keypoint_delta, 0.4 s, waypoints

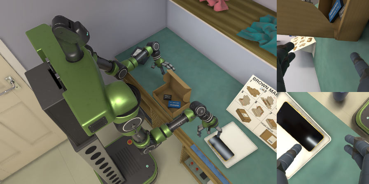R 297 1281 540, 5 97 -24, -98 10 19, 89, tips 0 -54 145, 12 53 147, -12 52 147. L 97 1253 1011, 57 33 -75, -27 94 21, 116, tips 0 67 146, 12 -66 146, -12 -66 146. Base. Camera 2121, -9 82 57, 99 11 0

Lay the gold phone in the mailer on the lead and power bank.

R555514457511494497498494470t500500500m500500500 L500500500502496499500504501i500500500m500500500 B500500500
